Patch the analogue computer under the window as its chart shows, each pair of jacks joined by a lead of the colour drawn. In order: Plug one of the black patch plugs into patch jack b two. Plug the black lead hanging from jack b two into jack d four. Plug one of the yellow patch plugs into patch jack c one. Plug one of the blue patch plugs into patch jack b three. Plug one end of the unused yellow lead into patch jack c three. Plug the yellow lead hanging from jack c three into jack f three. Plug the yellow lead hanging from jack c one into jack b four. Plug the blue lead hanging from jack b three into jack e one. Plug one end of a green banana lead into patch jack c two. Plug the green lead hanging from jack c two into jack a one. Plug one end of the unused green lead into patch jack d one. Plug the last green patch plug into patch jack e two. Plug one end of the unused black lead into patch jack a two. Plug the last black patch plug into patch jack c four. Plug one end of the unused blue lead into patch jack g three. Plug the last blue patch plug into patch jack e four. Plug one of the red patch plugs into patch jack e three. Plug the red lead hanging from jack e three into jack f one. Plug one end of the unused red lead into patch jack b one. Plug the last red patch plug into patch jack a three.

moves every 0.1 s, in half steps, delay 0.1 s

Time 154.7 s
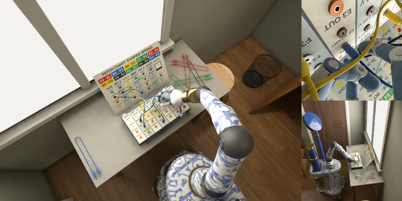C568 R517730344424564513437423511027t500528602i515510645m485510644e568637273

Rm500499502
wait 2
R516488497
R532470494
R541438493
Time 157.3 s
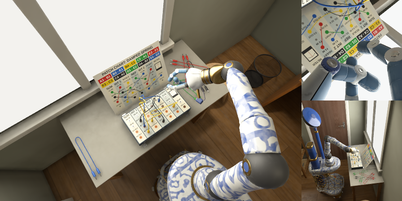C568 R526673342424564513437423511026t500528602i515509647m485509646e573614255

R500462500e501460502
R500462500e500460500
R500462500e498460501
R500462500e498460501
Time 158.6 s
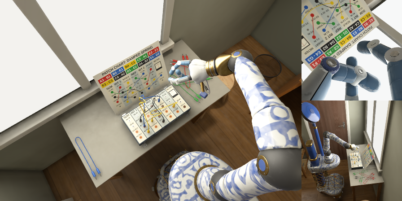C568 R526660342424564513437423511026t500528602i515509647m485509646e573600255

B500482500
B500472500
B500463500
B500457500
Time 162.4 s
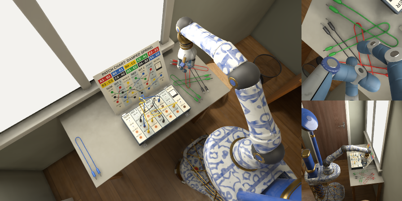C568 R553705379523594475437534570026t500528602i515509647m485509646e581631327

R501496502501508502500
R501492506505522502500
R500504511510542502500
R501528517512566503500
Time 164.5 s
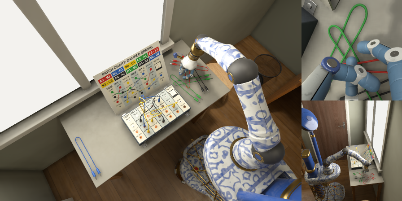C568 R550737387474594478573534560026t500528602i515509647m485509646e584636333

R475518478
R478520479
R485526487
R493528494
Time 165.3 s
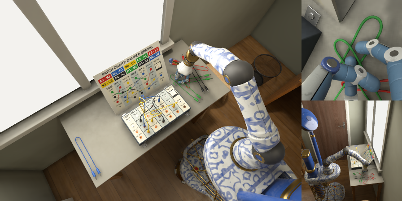C568 R544744382474594479573534560024t500528602i514507645m485506645e581638333

Ri491498500m510499500
Ri481491489m523489484
Ri482491489m521489484
Ri486494491m517491485
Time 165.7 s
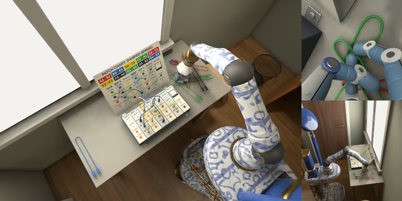C568 R544744382474594478573534560014t500528602i508503644m493504644e581638333

Rm517495488
hold
hold
hold
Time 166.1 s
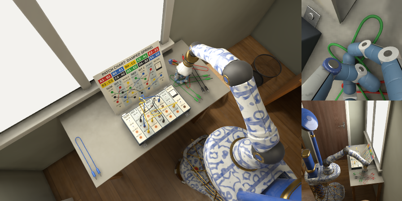C568 R544745382474594478573534560012t500528602i508498641m493499641e581638333

hold
hold
Ri508511505m493509505
Rm492509505
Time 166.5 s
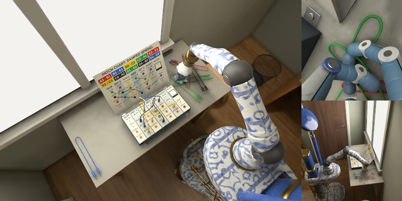C568 R544745382474594478573534560012t500528602i508498641m493499641e581638333

Ri507509504
Ri508510505m489509505
Ri511514506m486512506
Ri514517507m483515507
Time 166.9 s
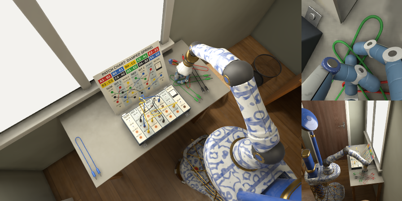C568 R544744382474594478572534560019t500528602i512505644m489505644e581638333

Ri516519507m481517507
Ri517518506m482516506
Ri517515505m484514505
hold
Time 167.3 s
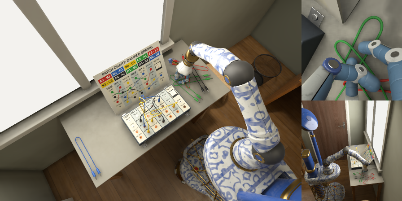C568 R544743382473594479572534560030t500528602i515512648m482511648e581637332

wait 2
R502522499
R502524499
R502526499
Ri496495498m507496498
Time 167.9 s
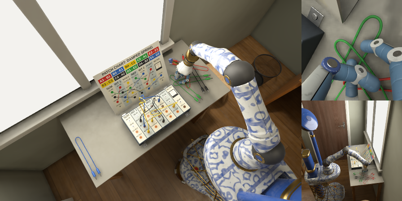C568 R544743382474594479572534560033t500528602i518512648m480511648e581637332

Ri493492497m512494496
Ri490491496m516494495
R497516497i487494499m515496498
Ri477491483m520491485
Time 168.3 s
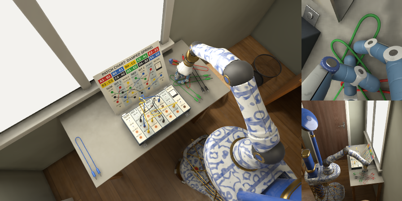C568 R544745382474594479573534560018t500528602i512503644m490503643e581638333

Ri475494482m523491482
Ri476496483m523494483
Rm522496485
Ri478498486
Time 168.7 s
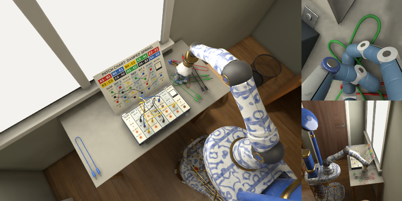C568 R544746382474594478573534560011t500528602i506497640m495497640e581639333

hold
hold
hold
hold
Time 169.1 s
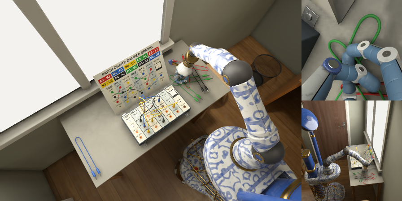C568 R544746382474594478573534560011t500528602i506497640m495497640e581639333

Ri490504497m509503498
Ri502509504m497509504
Ri505510505m494510505
Ri510517507m493509505
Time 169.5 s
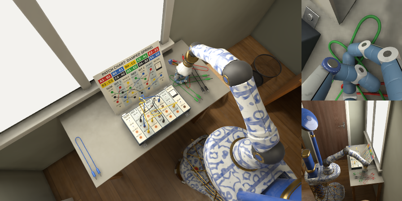C568 R544745382473594478572534560013t500528602i509499643m493500642e581639333

Ri513524508
Ri516530508
Ri516533507m495506504
Ri516534506
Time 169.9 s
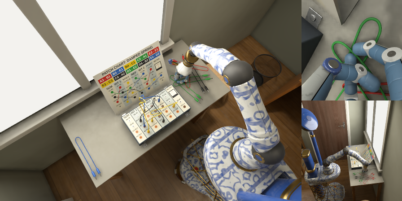C568 R543744382473594478572535560017t500528602i511505644m491503644e581638333

hold
hold
R505516502499502498500i515525506
Ri515521506
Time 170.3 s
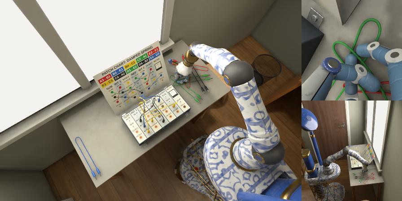C568 R543744382473594479572534560020t500528602i511510644m490505645e581638333

Ri514517506
R505518502i514514507
R505520502i513511507
R504520500i512509507
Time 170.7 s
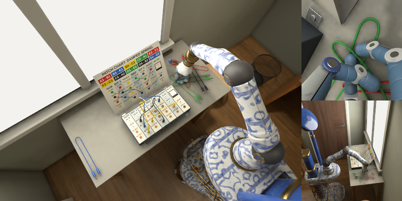C568 R544744382473594479573534560019t500528602i511508644m490503645e581638333

Ri511508507
Ri510509507
Ri509510507
Ri496502504m506500500
Ri486498500
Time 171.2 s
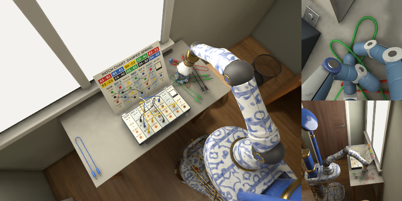C568 R544744382473594479573534559018t500528602i511505644m490502644e581638333

Ri485499499
Ri484501498
Ri483503496
Ri484506495m507504499
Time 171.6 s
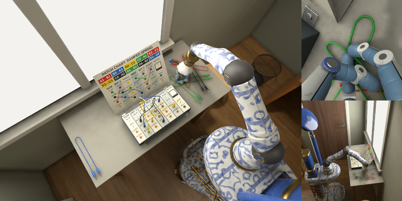C568 R544744383473594479573534559013t500528602i504499645m489498645e581638333

Ri487510493
Ri492515495
Ri496520497m509505499
Ri496521496m516508498
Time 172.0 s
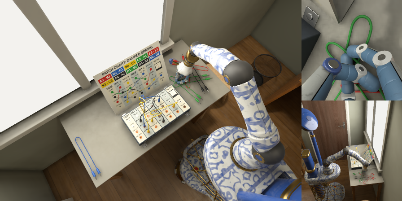C568 R544745382473594479573534559012t500528602i503500644m488498645e581638333

Rm521511496
Ri498512500m523510495
Ri500502504m523510494
Ri496490502m521511494
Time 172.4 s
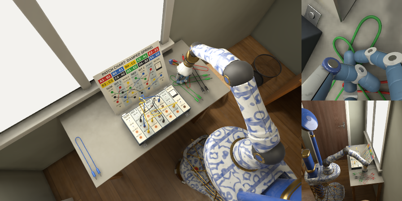C568 R544745381474594478573534559013t500528602i502511641m496500644e581638333

Ri495481499m518512493
R495508502i498476498m515514492
R496496500i498476497m506509496
R492484497508504490500i500476498m502507499
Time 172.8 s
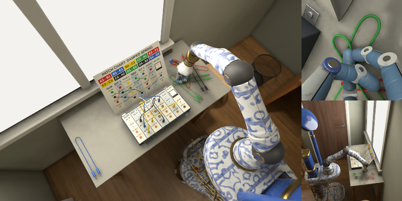C568 R545744382474594478573534559010t500528602i501506644m496497644e581638333

R494484496512508483500i502482497m501507500
Ri504495499m502509501
Ri505500499
R501500502i504500499
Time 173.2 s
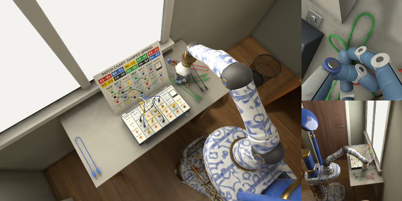C568 R544742382480597484577525558010t500528602i500502644m494493643e578635328

Ri503498500
Ri502497500
R500496500503502497500
R497490499508506490500
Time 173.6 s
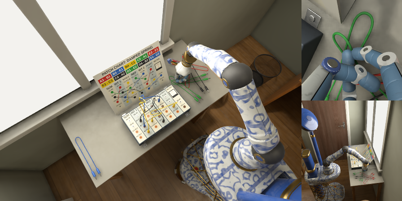C568 R544742382480597485577525558011t500528602i502506644m496497643e577635328

R497490497510506489500
R499494498
R500498500501500497500
hold
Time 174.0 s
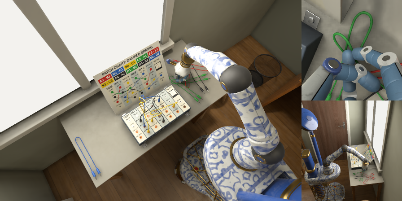C568 R544740382485598490580518557011t500528602i502507644m496497643e575633324

hold
hold
R500480500
R500456500
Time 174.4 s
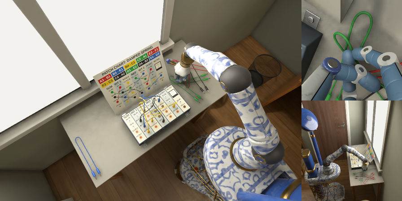C568 R543740382486599490580517557011t500528602i502507644m496497643e575632324

R502436499
R500420500
R502414499
R502414499
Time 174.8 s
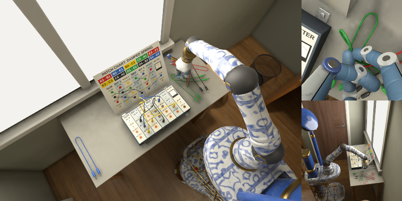C568 R543727382486598490580517557011t500528602i502507644m496497643e577627320

R504414498
R505412496
R506412495
R508414494
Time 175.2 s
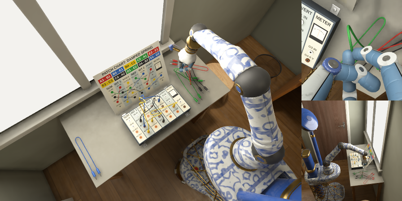C568 R544705381485598490580517557011t500528602i502507644m496497643e583619314

R510414493
R509414491
R509414491
R511414491
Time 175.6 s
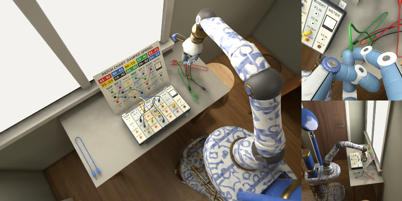C568 R546688380486598490580517557011t500528602i502507644m496497644e586616311

R512416492
R510418493
R508434494
R506454495
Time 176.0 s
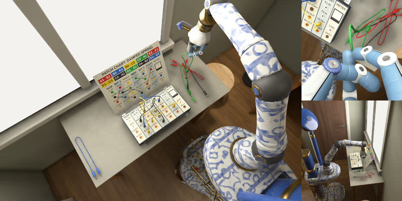C568 R548669378486598490580517557011t500528602i502507644m496497644e589613309

R504476498
R500492500
hold
hold
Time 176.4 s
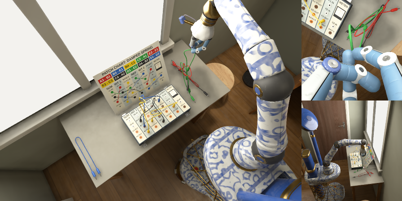C568 R549663377486598490580517557011t500528602i502507644m496497644e590613310

hold
hold
hold
hold
